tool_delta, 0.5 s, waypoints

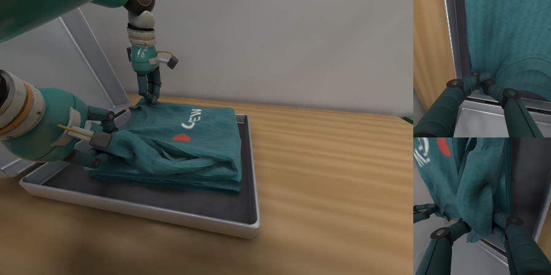R -190 172 229, -2 76 65, -24 62 -74, 3, tips 0 -16 145, 12 4 146, -12 4 146. L -170 154 437, -13 98 16, -17 13 -98, 0, tips 0 -1 144, 12 7 141, -12 -10 148. Base. Head 8 34. Camera 261, 0 56 83, 100 0 0

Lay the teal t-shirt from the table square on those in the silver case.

R499502500500500501497t500501498i500505499m500507500 L500500501500500500501t500474481i500512492m500529484 B500500500 E501500
